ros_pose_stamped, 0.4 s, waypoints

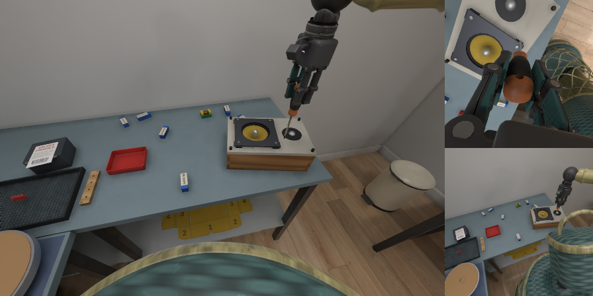R 605 -189 311, 0 0 -100, -95 -31 0, 31. Base. Head 3 46. Camera 130 3 569, 69 4 -72, 6 -100 0
pose: {position: {x: 0.6053, y: -0.1888, z: 0.3113}, orientation: {x: -0.808, y: 0.589, z: 0.003, w: 0.001}}
gripper: {position: 0.0307}
base: {forward: 0.0000, left: 0.0000, turn_left: 0.000}
head: {pan: 0.058, tilt: 0.802}

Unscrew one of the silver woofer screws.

pose: {position: {x: 0.6049, y: -0.1671, z: 0.3117}, orientation: {x: -0.934, y: 0.358, z: 0.003, w: 0.000}}
gripper: {position: 0.0212}
base: {forward: -0.0001, left: 0.0000, turn_left: 0.000}
